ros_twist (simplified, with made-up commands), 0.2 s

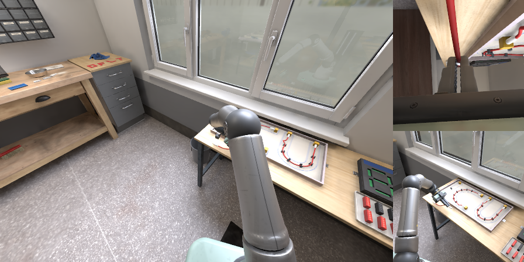R 564 29 72, -24 -80 -55, 96 -28 -1, 5. Base. Camera 13 169 659, 72 17 -67, 23 -97 0

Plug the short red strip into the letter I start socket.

twist: {linear: {x: 0.206, y: 0.052, z: 0.049}, angular: {x: 0.31, y: 0.00, z: 0.94}}
gripper: {position: 0.000}
cmd_vel: {linear: {x: 0.000, y: 0.000}, angular: {z: 0.00}}
